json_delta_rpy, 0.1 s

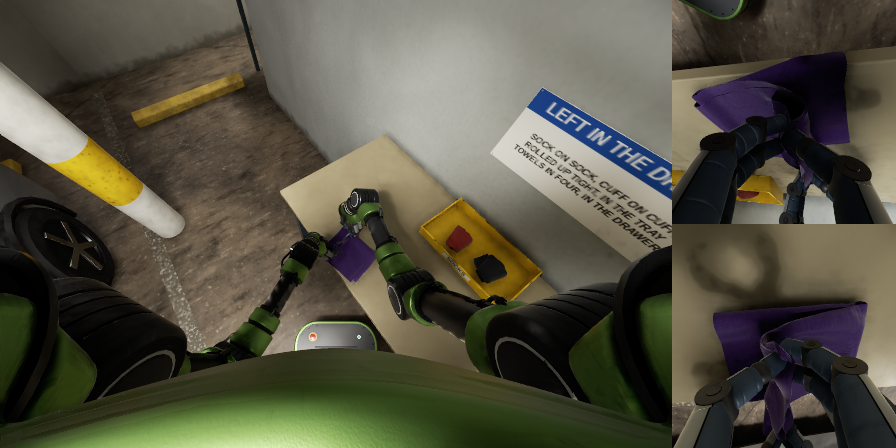R 521 -64 901, -24 -11 -96, -61 -75 24, 0, tips 0 -6 145, 12 6 147, -12 5 145. L 440 18 901, 12 -47 -87, 93 35 -6, 0, tips 0 6 146, 12 -6 147, -12 -6 147. Base. Head 0 63. Camera 97 0 1813, 45 0 -89, 0 -100 0

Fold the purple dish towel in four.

{"right": {"position": {"x": 2.7, "y": 3.5, "z": -5.4}, "rotation": {"roll": -1.0, "pitch": -0.2, "yaw": 0.0}}, "left": {"position": {"x": 2.4, "y": 2.9, "z": -5.5}, "rotation": {"roll": -0.3, "pitch": 0.4, "yaw": -0.2}}}
